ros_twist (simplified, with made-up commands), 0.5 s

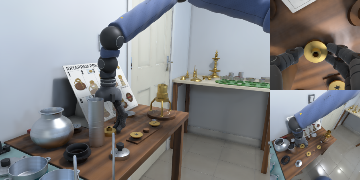R 721 -9 25, 0 0 -100, -41 -91 0, 51, tips 0 -37 177, 15 36 178, -15 36 178. Base. Camera 183 575 355, 56 -80 -21, -82 -58 1

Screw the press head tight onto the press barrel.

twist: {linear: {x: -0.001, y: -0.007, z: 0.041}, angular: {x: 0.00, y: 0.00, z: 0.10}}
gripper: {position: 0.033}
thumb: {thumb_x: 0.000, thumb_y: 0.028, thumb_z: -0.010}
index: {index_x: 0.000, index_y: -0.020, index_z: -0.006}
middle: {middle_x: 0.000, middle_y: -0.027, middle_z: -0.006}
cmd_vel: {linear: {x: 0.000, y: 0.000}, angular: {z: 0.000}}
